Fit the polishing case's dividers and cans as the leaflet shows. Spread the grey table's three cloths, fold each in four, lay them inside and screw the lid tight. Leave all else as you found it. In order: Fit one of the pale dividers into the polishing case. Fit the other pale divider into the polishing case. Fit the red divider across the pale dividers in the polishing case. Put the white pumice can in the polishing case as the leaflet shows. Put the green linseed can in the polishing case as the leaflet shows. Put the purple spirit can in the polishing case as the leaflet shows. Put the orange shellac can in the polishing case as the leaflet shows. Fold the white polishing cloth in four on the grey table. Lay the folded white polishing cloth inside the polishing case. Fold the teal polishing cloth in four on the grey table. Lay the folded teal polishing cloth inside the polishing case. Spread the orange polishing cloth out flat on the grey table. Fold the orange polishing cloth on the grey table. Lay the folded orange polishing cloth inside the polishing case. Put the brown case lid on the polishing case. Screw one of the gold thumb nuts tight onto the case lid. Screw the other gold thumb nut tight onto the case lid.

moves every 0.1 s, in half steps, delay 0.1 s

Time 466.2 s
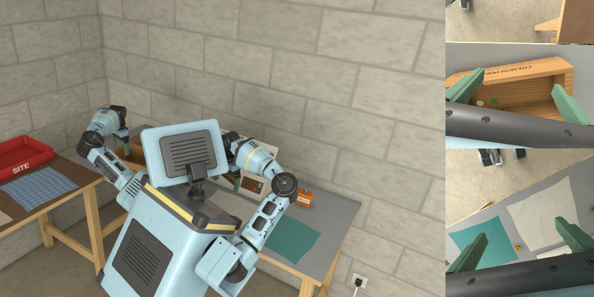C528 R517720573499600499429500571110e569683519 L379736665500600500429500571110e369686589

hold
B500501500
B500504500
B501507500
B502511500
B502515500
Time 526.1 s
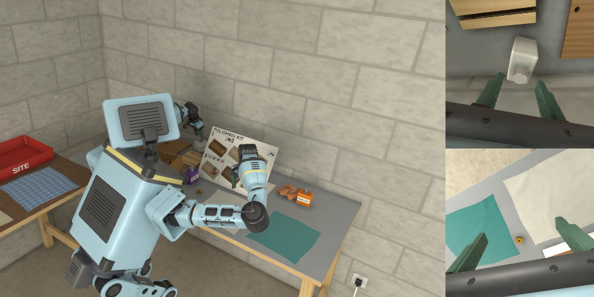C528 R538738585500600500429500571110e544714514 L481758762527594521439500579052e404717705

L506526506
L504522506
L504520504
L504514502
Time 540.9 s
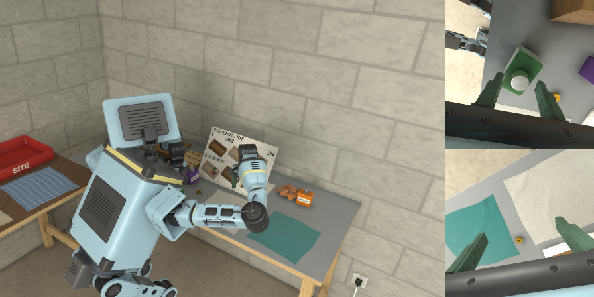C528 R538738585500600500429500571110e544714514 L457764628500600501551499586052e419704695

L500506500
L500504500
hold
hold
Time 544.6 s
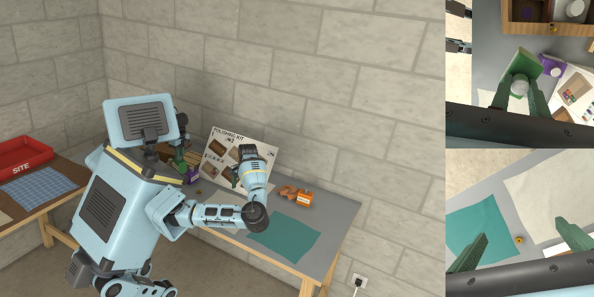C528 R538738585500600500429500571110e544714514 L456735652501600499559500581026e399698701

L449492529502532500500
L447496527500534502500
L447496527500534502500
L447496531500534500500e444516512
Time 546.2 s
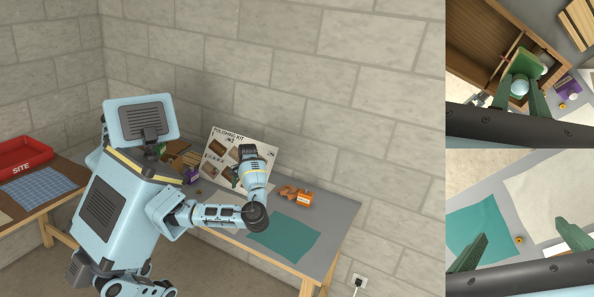C528 R538738585500600500429500571110e544714514 L427734690500600499600500497026e358710706

L504502518502508500500
L502500510500504500500
hold
hold
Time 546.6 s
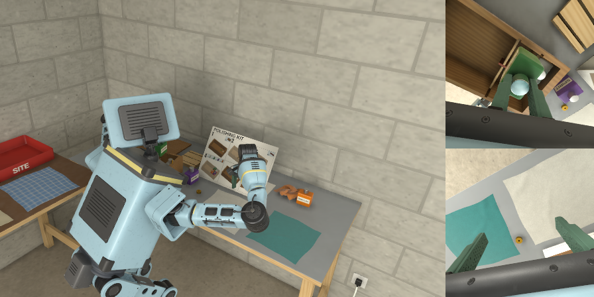C528 R538738585500600500429500571110e544714514 L427735692500600500600500494026e358711707

hold
L502502500
L502506500
L502512500502502500500
L502516500502502498500
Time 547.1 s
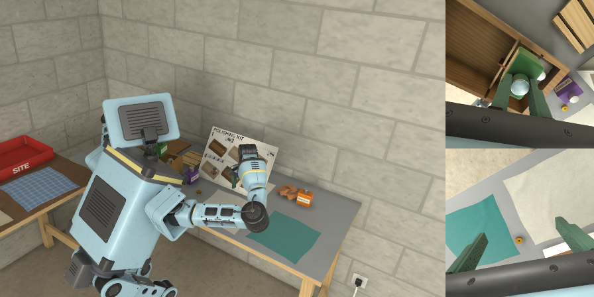C528 R538738585500600500429500571110e544714514 L427736692500600500600500494026e358712707

L500520500
L500524500
L500528498
L500532500
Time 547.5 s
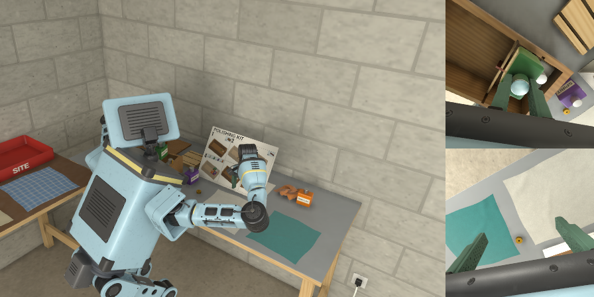C528 R538738585500600500429500571110e544714514 L428742692501600500600499493026e357714707

L500532500
L500532500
L500532500
L500534500
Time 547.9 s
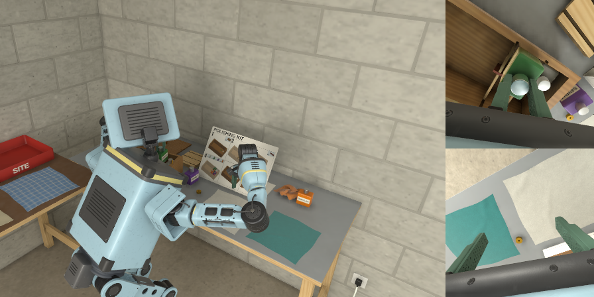C528 R538738585500600500429500571110e544714514 L428749692501600500600499494026e355718707

L500532500e492504498
L500532500
L500530500
L500528500
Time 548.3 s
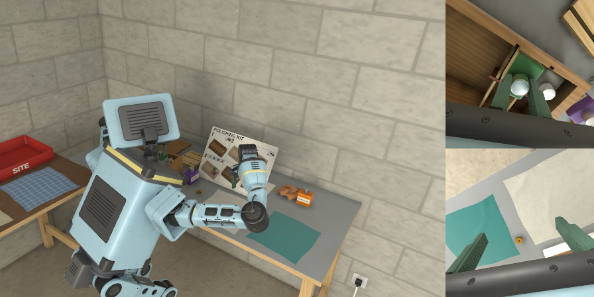C528 R538738585500600500429500571110e544714514 L428757692501600500600499494026e353720707

L500522500
L500514500502498500500
L500510500
L500508500500500500500
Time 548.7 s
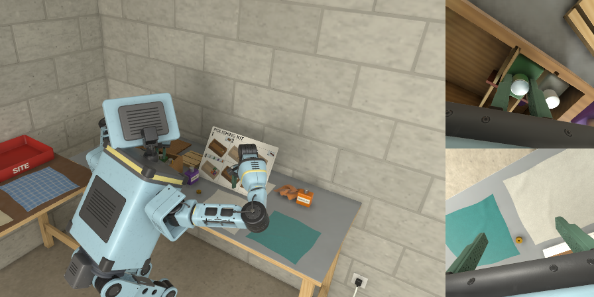C528 R538738585500600500429500571110e544714514 L428761692501600501600499494026e353721707

L500508500
L500508500
L500506500
L500504500
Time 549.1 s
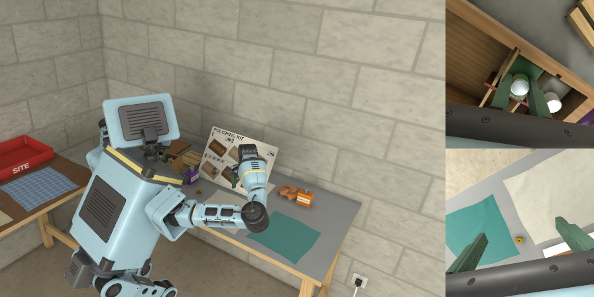C528 R538738585500600500429500571110e544714514 L428763692501600501600499494026e353722707

hold
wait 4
L500502498500500500510
hold
hold
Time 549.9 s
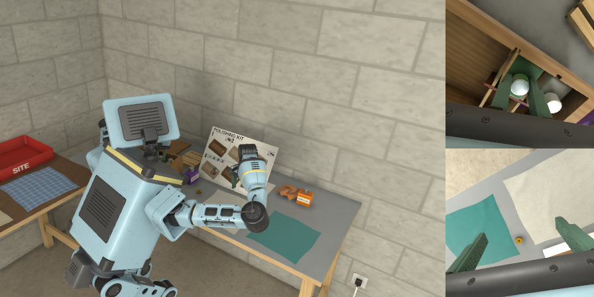C528 R538738585500600500429500571110e544714514 L428763692501600500600499494035e353722707

hold
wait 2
L500492500
L500484500
L500474500
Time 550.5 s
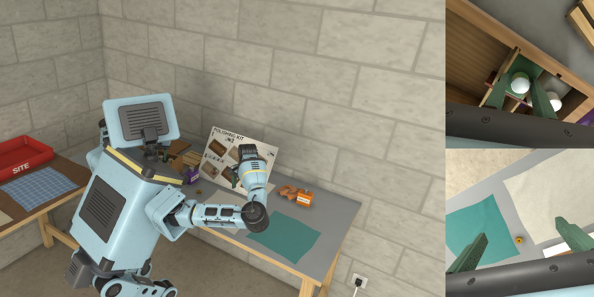C528 R538738585500600500429500571110e544714514 L428761692501600501600499494036e353722707

L500464500500500500503
L502454500
L504452498500498500503
L514458492500494500500
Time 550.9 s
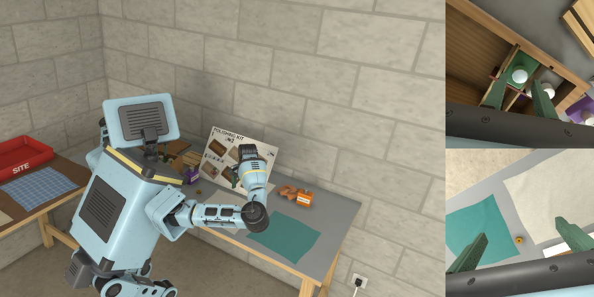C528 R538738585500600500429500571110e544714514 L428752692501600501600499495041e355718707

L526466489500488500500
L545478481500480500500e550472505
L559488476500472500505
L567496470500468500500
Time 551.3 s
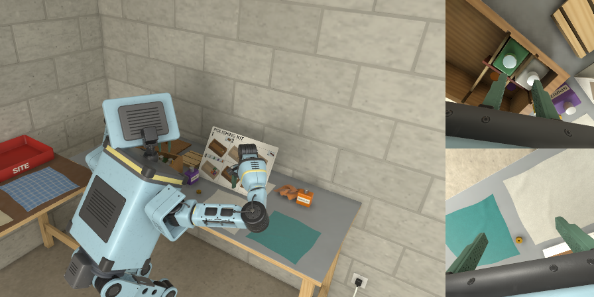C528 R538738585500600500429500571110e544714514 L437747688501600501600499509046e365713708

L573502468500466500500
L575504468500466500500
L575502468498466500504e576476492
L573502468498466500500
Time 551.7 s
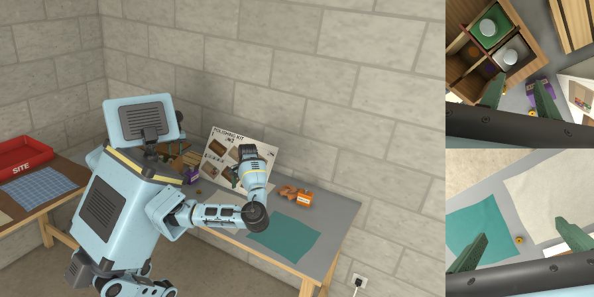C528 R538738585500600500429500571110e544714514 L453747681500600500594500535050e383709708

L569502468500468498500
L563508472500474498500
L555514475500478500500
L543524479500486500500
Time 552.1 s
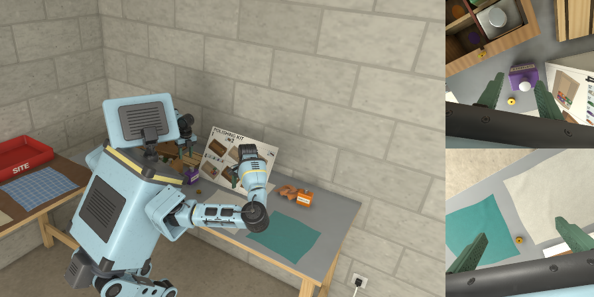C528 R538738585500600500429500571110e544714514 L467749674500600500584500554050e397707705

L530530483500492498500
L522532487
L516532488
L510532492e510506498
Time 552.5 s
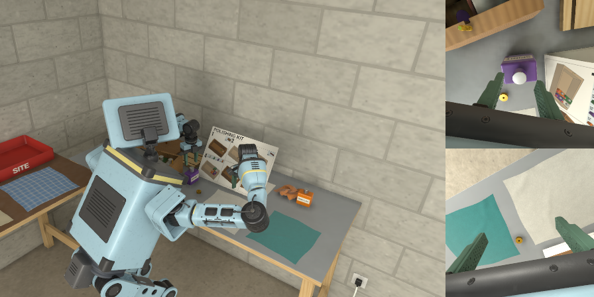C528 R538738585500600500429500571110e544714514 L473756671500600500582499557050e403710704

L506530496e504506500
L502526498
L500526500
L500524502
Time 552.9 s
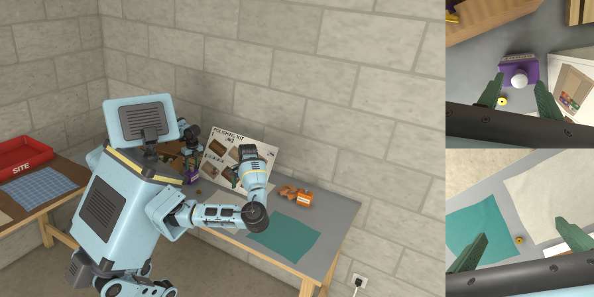C528 R538738585500600500429500571110e544714514 L473762670501600500582499557050e404712704

L500520500
L500512500
L500508500
hold
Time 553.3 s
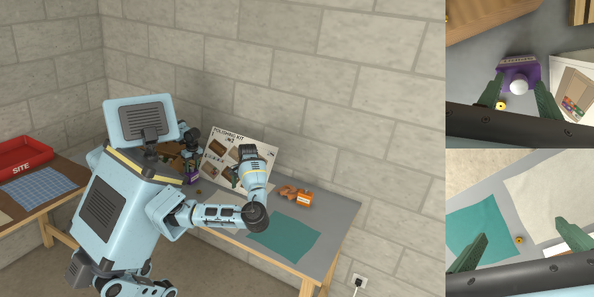C528 R538738585500600500429500571110e544714514 L473765670501600500582499557050e404714705

hold
hold
L500500500500500502497
hold
L500500500500500500490
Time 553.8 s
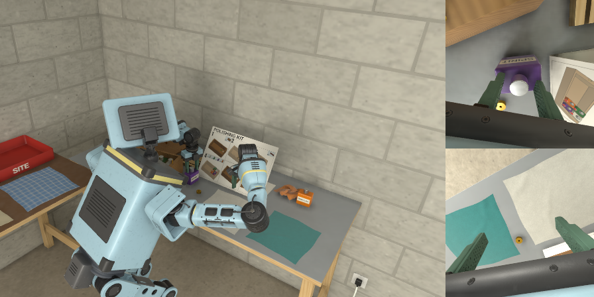C528 R538738585500600500429500571110e544714514 L473765670500600500582500557047e404714705

L498500500500500500485
hold
hold
hold
L500500500500500500468
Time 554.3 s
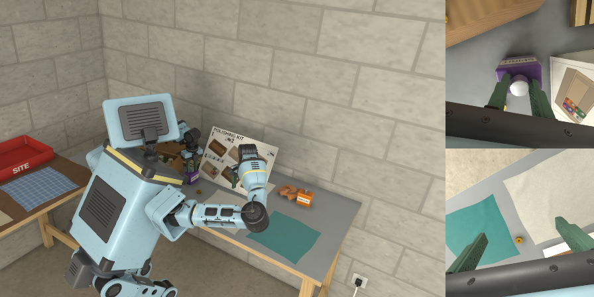C528 R538738585500600500429500571110e544714514 L473765670500600500582500557032e404714705

hold
hold
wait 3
L500496500
L500490500
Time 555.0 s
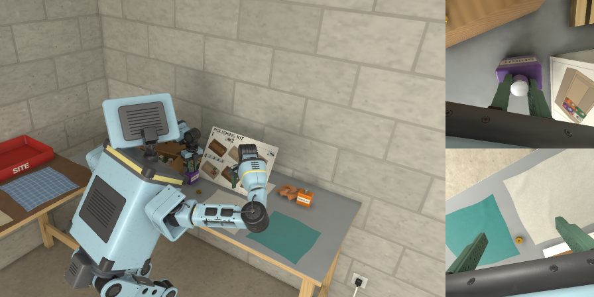C528 R538738585500600500429500571110e544714514 L473765670500600500582500557026e404714705

L500482500
L498476498
L496466494
L494456490
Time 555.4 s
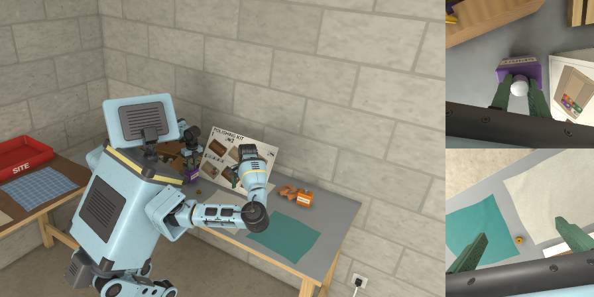C528 R538738585500600500429500571110e544714514 L473759670500600500582500557026e404712704

L490448484
L485442480e496462490
L481440475
L479440471500498500500
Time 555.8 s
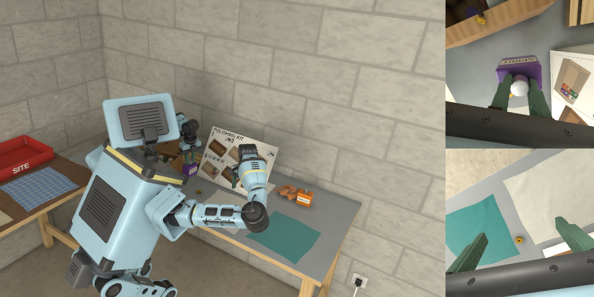C528 R538738585500600500429500571110e544714514 L470748666500600501582500557026e403704703

L473446471500494500500
L467452471500488500500
L459462473500482500500
L451470475500478500500e468474497
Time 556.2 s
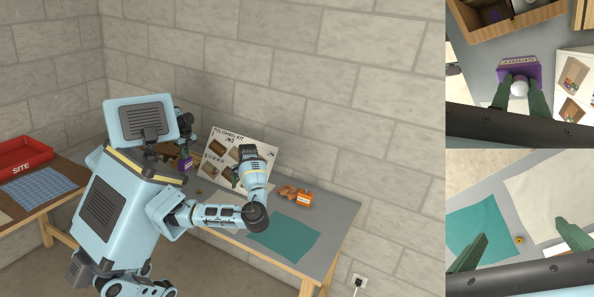C528 R538738585500600500429500571110e544714514 L462738659500600501577499564026e399698701

L447478481498480500500e460478501
L446484491498484502500
L446490505500488502500
L446496515500494500500
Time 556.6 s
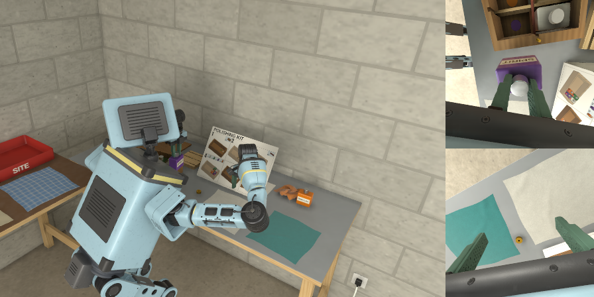C528 R538738585500600500429500571110e544714514 L450734657499600500568500573026e390696702

L447496519500498500500
L447498523
L451502523
L455504523e446512505
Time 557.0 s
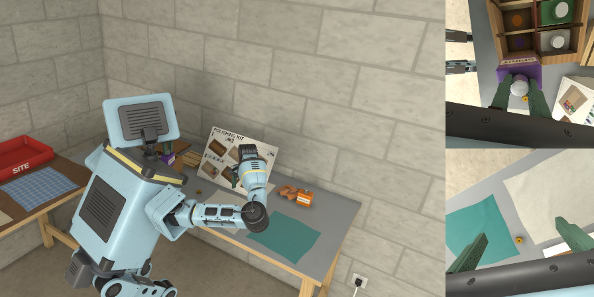C528 R538738585500600500429500571110e544714514 L439734662500600500567500574026e378699705

L465504519
L476502513
L486502508
L494502504
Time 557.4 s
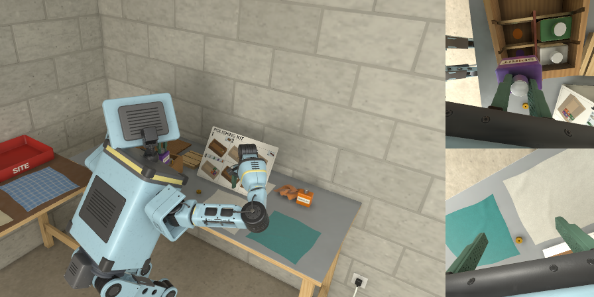C528 R538738585500600500429500571110e544714514 L433735665499600500567500574026e371701705

L498502502
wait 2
L500498500
hold
L500502500
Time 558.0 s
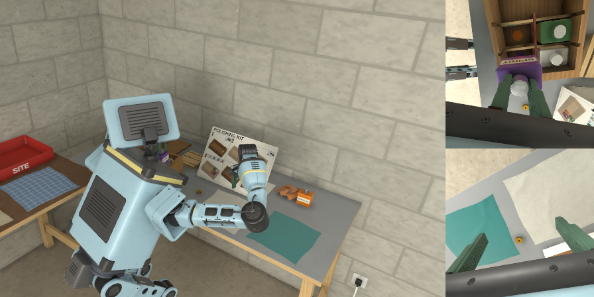C528 R538738585500600500429500571110e544714514 L433735665499600500567500574026e370701705

L500508500
L500512500500498500500
L500516500500498498500
L500520500
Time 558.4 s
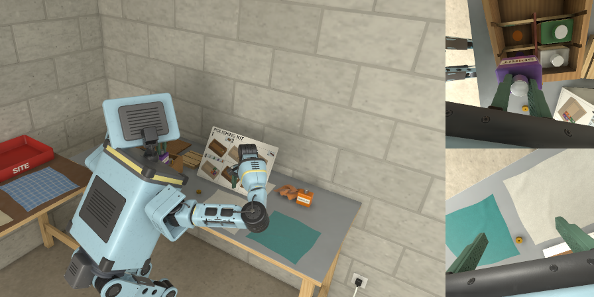C528 R538738585500600500429500571110e544714514 L433738665500600500567500574026e370703706

L500524500
L500528500
L500532500
L500532502
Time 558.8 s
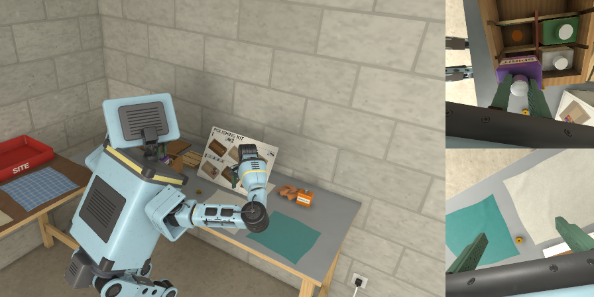C528 R538738585500600500429500571110e544714514 L433744665500600500567500574026e369706707

L500532502
L500532500e496508502
L500534500
L500532500
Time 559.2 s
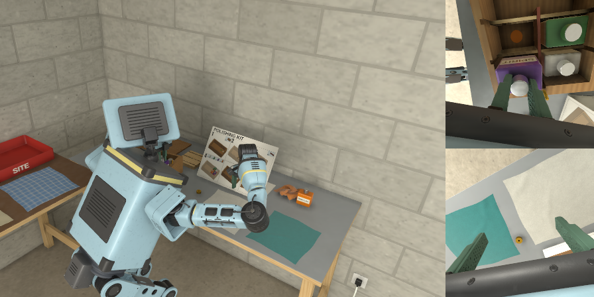C528 R538738585500600500429500571110e544714514 L433752666500600500567500574026e369709708

L500532500
L500530500
L500528500
L500522500
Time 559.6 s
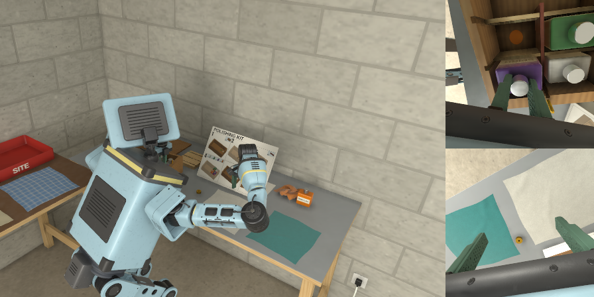C528 R538738585500600500429500571110e544714514 L433759666500600500567500574026e369712709

L500514500
L500508500
L500508498
L500508498
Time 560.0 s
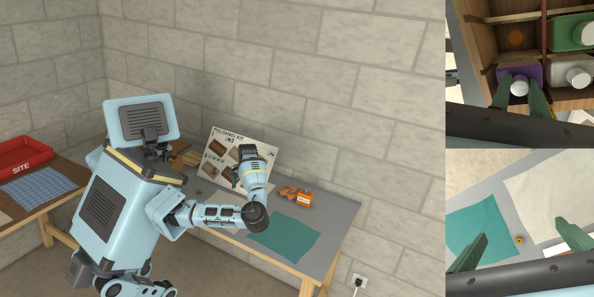C528 R538738585500600500429500571110e544714514 L433762666500600500567500574026e369714709

L500508500
hold
L500502500
L500502500
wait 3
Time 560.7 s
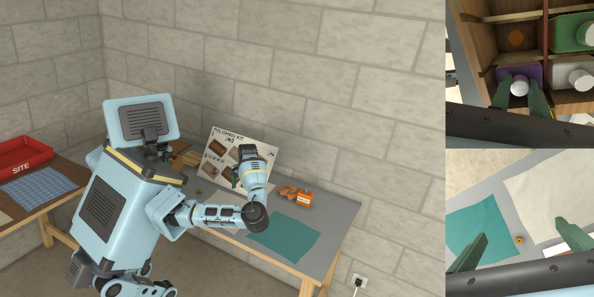C528 R538738585500600500429500571110e544714514 L433763666500600500567500574026e369714709

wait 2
L500500500
L500502500500500500510
L500500500500500500508
L500500500
hold
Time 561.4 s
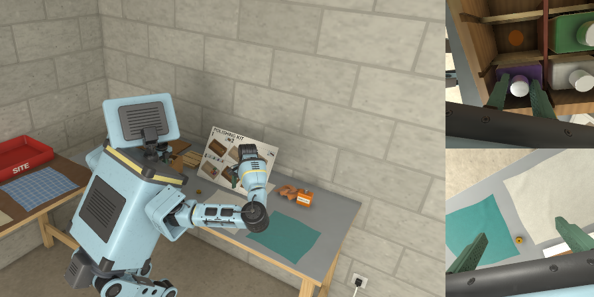C528 R538738585500600500429500571110e544714514 L433763666500600500567500574034e369714709

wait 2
L500494500
L500486500
L500474500
L502464500500500500504
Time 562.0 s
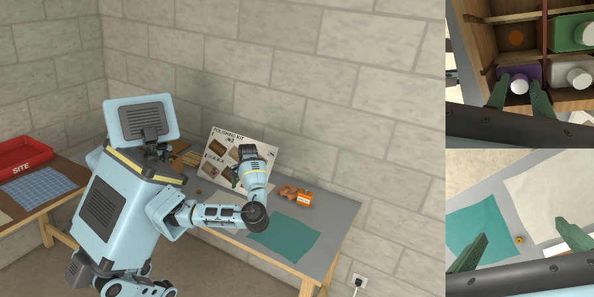C528 R538738585500600500429500571110e544714514 L433760666500600500567500574034e369713709

L504456502e502474494
L510452506500500500509e504472494
L514454510
L518460512500500500505
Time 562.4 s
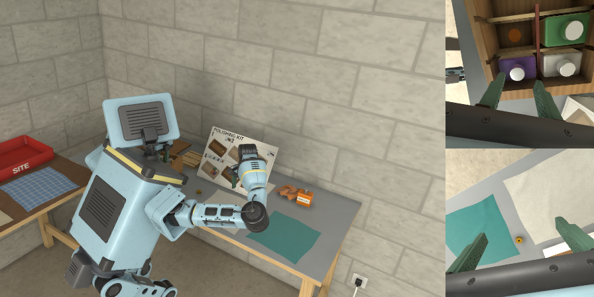C528 R538738585500600500429500571110e544714514 L435750667500600500567500574046e370708708

L518468510
L514476510
L508484506
L504494502
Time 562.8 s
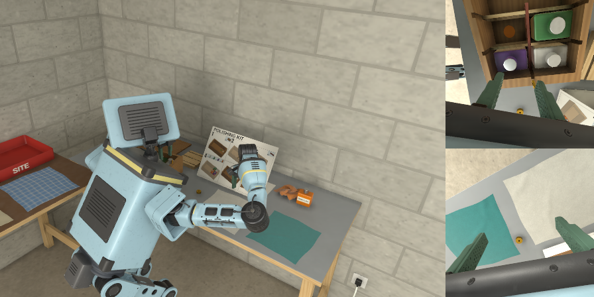C528 R538738585500600500429500571110e544714514 L438744669500600500567500574051e372706707

hold
hold
L500500500
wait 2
B500498500
B500496500
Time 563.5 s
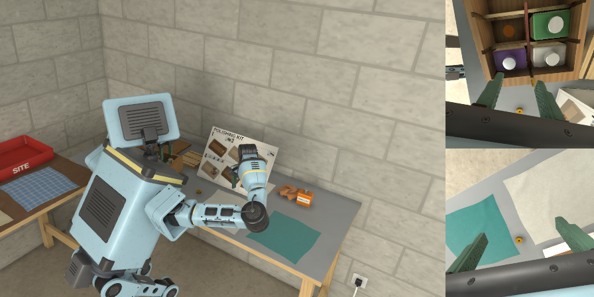C528 R538738585500600500429500571110e545714514 L438744669500600500567500574051e373706707

B501493500
B502491500
B502488500
B502485500
